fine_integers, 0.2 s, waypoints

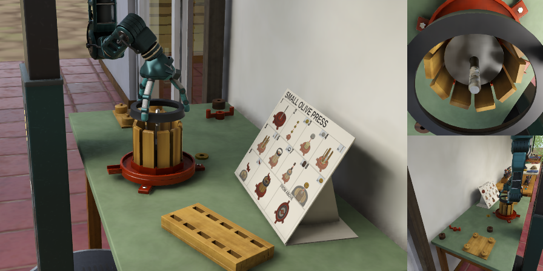R 181 -249 207, 0 -1 -100, -98 18 0, 148, tips 0 -84 152, 72 41 152, -72 41 152. Base. Camera -247 -1801 723, 32 88 -35, 94 -34 3
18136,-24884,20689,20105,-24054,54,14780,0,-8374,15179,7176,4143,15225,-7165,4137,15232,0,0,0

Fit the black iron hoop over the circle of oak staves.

18189,-24871,18680,20104,-24047,108,13499,100,-4379,15676,2376,743,15425,-2365,1237,15532,0,0,1
